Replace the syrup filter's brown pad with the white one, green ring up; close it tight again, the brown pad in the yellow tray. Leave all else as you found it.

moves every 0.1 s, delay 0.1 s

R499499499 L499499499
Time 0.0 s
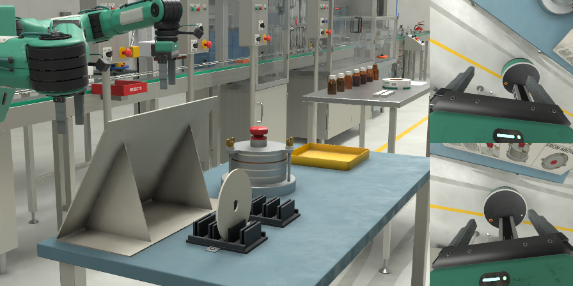C512 R416577639500600500487500401110e431531548 L468563734500600500486500401110e406521801

R499497499 L499497499
R499492499e500493500 L498491499e502492499
R498485499e500485500 L498483499e502484499
R498478499e500479500 L498477499e502478499
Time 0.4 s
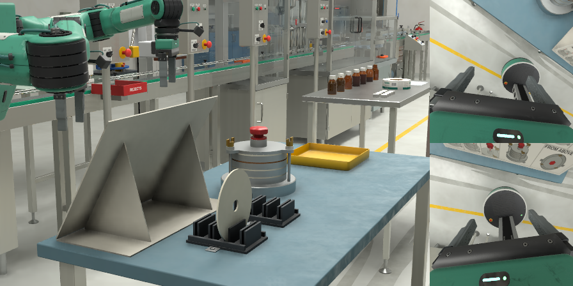C512 R416575639500600499487499401110e431530548 L468560734500600500486500401110e406520801

R498474499e500477500 L498473499e502477499
R499471499e500475500 L499471499e502476499
R499474500e500477500 L499474499e502477499
R499477500e500479500 L499477499e502478499
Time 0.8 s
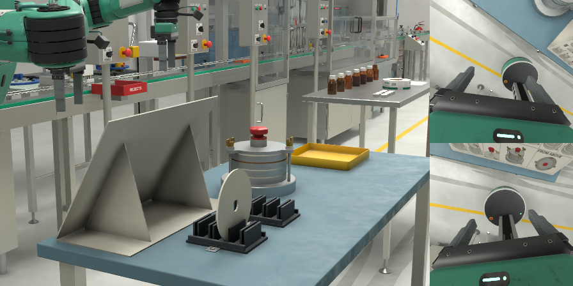C512 R416563639500600499487499401110e431519548 L468549734500600500486500401110e406510801

R499478499e500479499 L499477499e502478499
R498478499e500478499 L499477499e502478499
R498478499e500479499 L498478499e502477499
R499481499e500481499 L498481499e502478499
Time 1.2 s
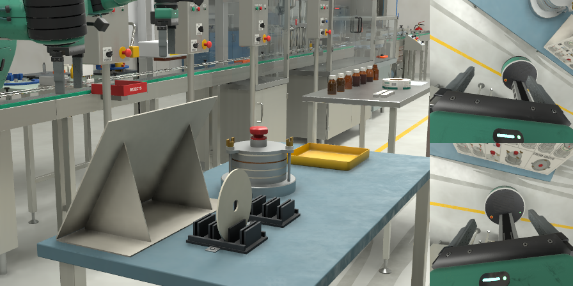C512 R416554639500600499487499401110e431509548 L468539734500600500486500401110e406500801

R499488499e500486498 L499487499e502484499
R498495499e500494499
Re500501499 Le502500499
hold
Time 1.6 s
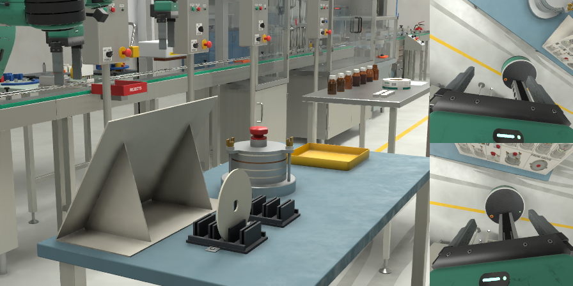C512 R416550639500600499487499401110e431503548 L468535734500600500486500401110e406494801

L498497499
R498500499
hold
B504504501
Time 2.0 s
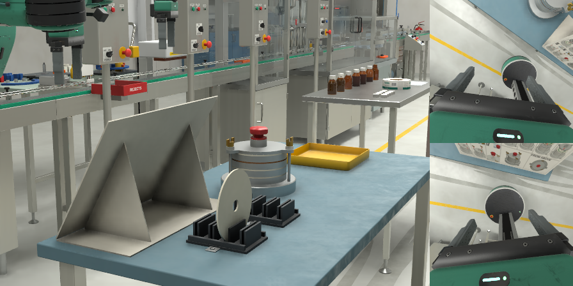C512 R416549639500600499487499401110e431503548 L468535734500600500486500401110e406493801

B511510503
B517516504
B523522506
B530528508
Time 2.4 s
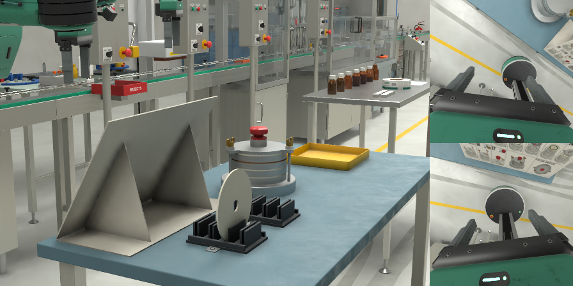C512 R424549645500600500488500401110e440503555 L475535740500600500488500401110e412493808

B535533509
B539537510
B543540511
B546543512
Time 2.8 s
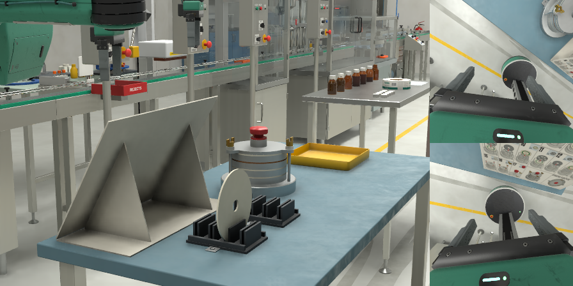C512 R441549660500600500491500400110e456503568 L489535756500600500490500400110e422493819

B548545512
B549546512
B549546513
B548545513
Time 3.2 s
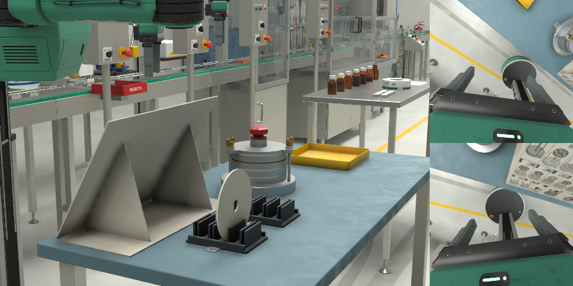C512 R465549682500600499495499400110e483503589 L509535780500600500494500400110e439493840

B547544512
L498498498 B544541511
B540537510
B535533509
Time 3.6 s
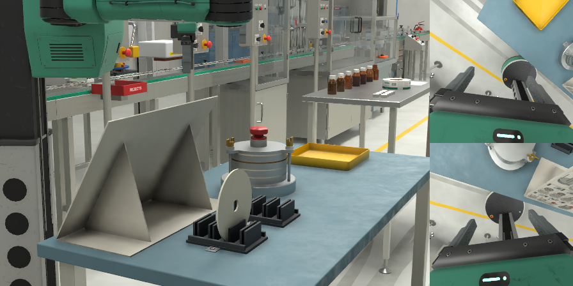C512 R486549703500600499498499400110e508503612 L527535803500600500498500400110e455493860

B530528508
B524522506
B517516505
B511511503
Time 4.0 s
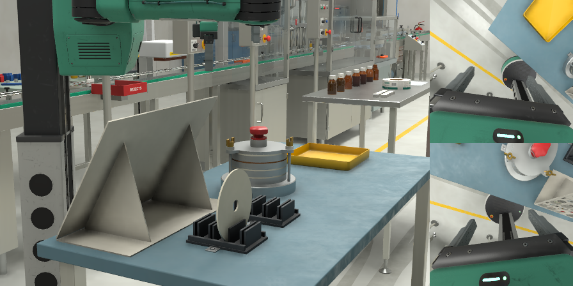C512 R499549716500600499501499400110e524503626 L537535817500600500500500400110e466493874

hold
hold
hold
hold
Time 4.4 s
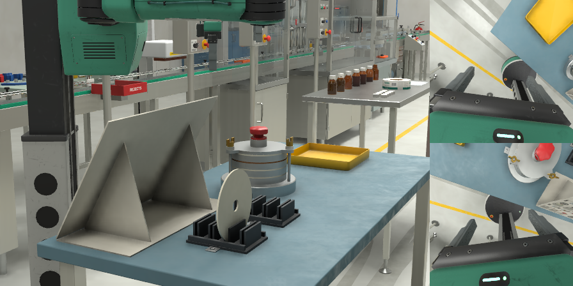C512 R500549718500600499501499400110e528503630 L538535818500600500500500400110e468493877

hold
hold
hold
hold
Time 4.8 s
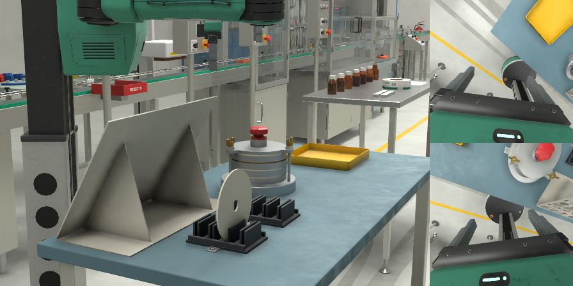C512 R501549718500600499501499400110e528503630 L539535819500600500500500400110e468493877

hold
R504501490500500500460 L498502488500505500500
R511503481500501500460 L498507477500510500500
R520506468500502500460 L497511462500516500500
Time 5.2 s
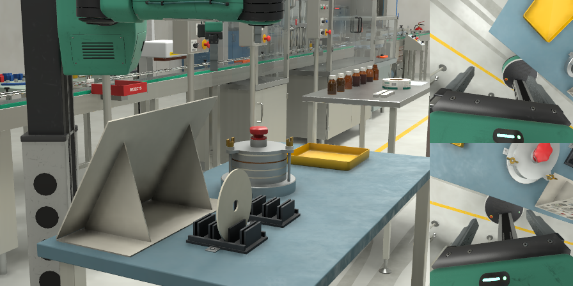C512 R502550716500600499501499400091e527504628 L538536816500600500495500400110e469493877

R526508458500502500460 L496513451500521500500
R530509450501503500469 L495516443500524500500e537498480
R533510446501503499500 L495518440500526500500
R534510445500503499500 L494518440500526500500
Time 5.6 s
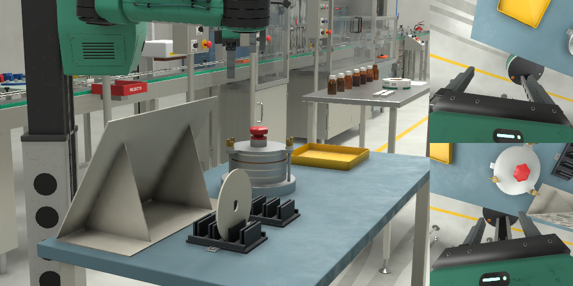C512 R515554697500600500497500400068e517506607 L537543794500600500463500407110e481493870

R532510446 L494518441500526500500
R527511444499503499500 L495518441499526500500e543505464
R519512441 L495518441499527500500e542504459
R505513440500498500500 L494518441500527499500e540507456
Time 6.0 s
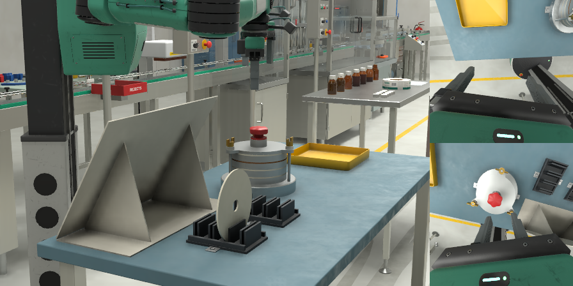C512 R528559672500600500493500400039e500508586 L536551767499600500429500430110e501495856

R492513441500495500500 L495518441500526499500e538508451
R483512444500494499500 L494518440499526500500
R477513447500493499500 L495518441499526500500
R476512451499493500500 L495518442499526500500
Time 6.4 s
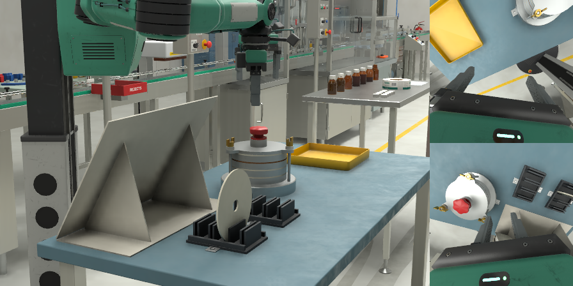C512 R523566643501600501502501400039e470508566 L534561737500600501405500469110e521500828

R479511457499494500500 L495518443499527500500
R485508468499496500500 L496519443499527499500e518510443
R489504480499498500500 L496519443500526499500e515509441
R494502491e490498498 L496519443500526499500e511510440
